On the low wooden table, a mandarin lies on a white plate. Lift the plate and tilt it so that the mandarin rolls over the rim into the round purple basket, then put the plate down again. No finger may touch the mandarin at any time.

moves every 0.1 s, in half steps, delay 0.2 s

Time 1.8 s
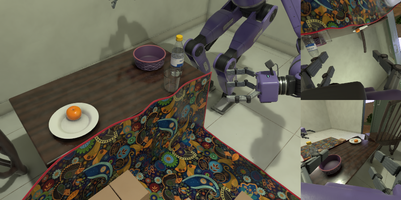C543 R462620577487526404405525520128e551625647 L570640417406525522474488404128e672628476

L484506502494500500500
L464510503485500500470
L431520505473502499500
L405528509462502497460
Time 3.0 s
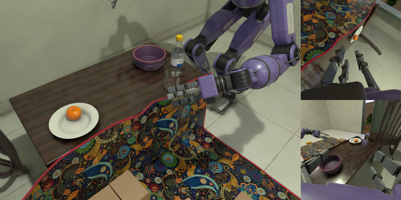C543 R462620577487526404405525520128e551625647 L520654421408538504470433432027e646638471

L385536508453502495500
L386536506453500495500
L390534505451500496500
L396534504451502496500
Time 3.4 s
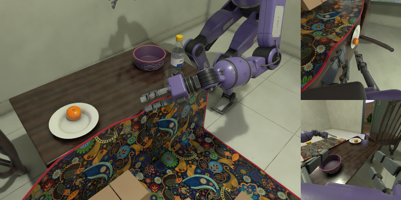C543 R462620577487526404405525520128e551625647 L494662423409540492466415460024e626641470

L405532501462502497500
L418530500475500498500
L434526498487500497500
L450522498
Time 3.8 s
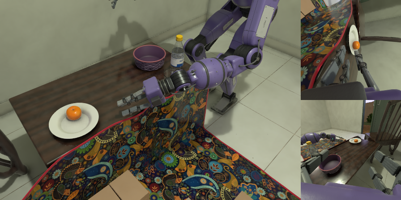C543 R462620577487526404405525520128e551625647 L469669424409537481464407490024e602639471

L468516496
L481512497
L491508498
L498504499500498500500
